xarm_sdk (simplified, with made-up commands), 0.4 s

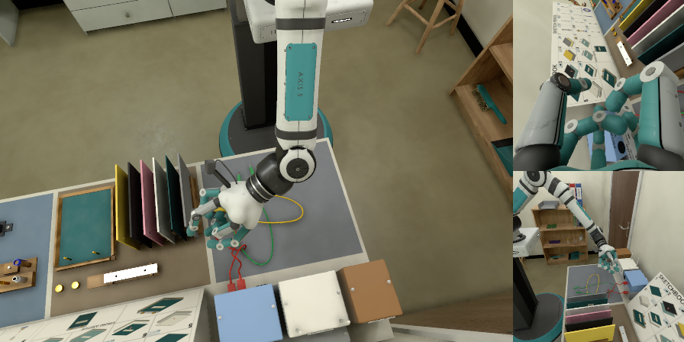R 665 -310 261, 29 -81 -50, 19 57 -80, 37, tips 0 -31 147, 26 -8 108, 14 20 147, -14 20 147, 20 7 93. Base. Camera 838 -205 927, -40 4 -91, 19 98 -4
arm.set_servo_cartesian([665.1, -309.8, 261.1, -122.1, 18.5, -171.3])
arm.set_gripper_position(199)
arm.move_thumb(0.0, -30.9, 147.2)
arm.move_index(25.6, -8.3, 108.2)
arm.move_middle(14.2, 19.5, 146.6)
arm.move_ring(-13.9, 20.0, 147.2)
arm.move_little(20.4, 6.8, 92.8)
base.move(0.0, 0.0, 0.0)

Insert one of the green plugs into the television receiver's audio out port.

arm.set_servo_cartesian([631.5, -295.8, 229.0, -127.8, 18.9, -189.4])
arm.move_thumb(0.0, -30.7, 147.2)
arm.move_index(25.8, -8.2, 108.6)
arm.move_middle(14.4, 19.6, 146.7)
arm.move_ring(-14.1, 20.5, 147.7)
arm.move_little(20.3, 6.4, 92.6)
